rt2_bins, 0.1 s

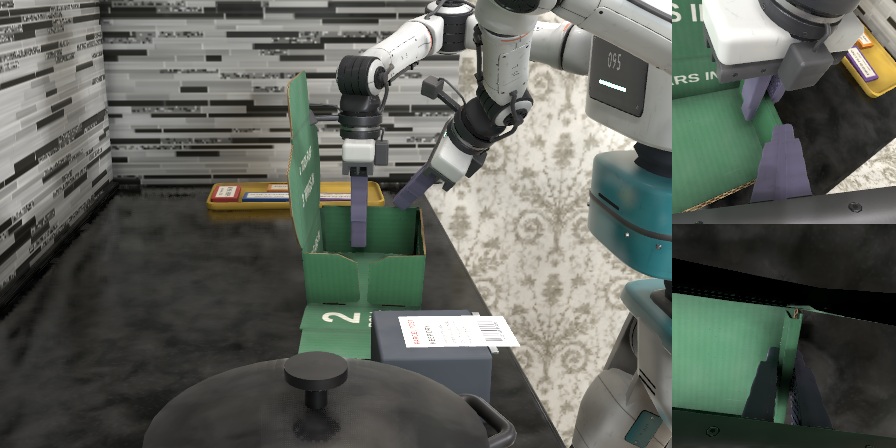R 475 -170 898, 0 0 -100, -10 -100 0, 13. L 406 -154 965, 46 -55 -70, -37 -83 42, 0. Base. Camera 539 1078 1291, -2 -96 -28, -100 2 0

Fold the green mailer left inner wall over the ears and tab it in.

0 128 127 127 128 128 128 229 128 129 125 128 128 128 255 128 128 128
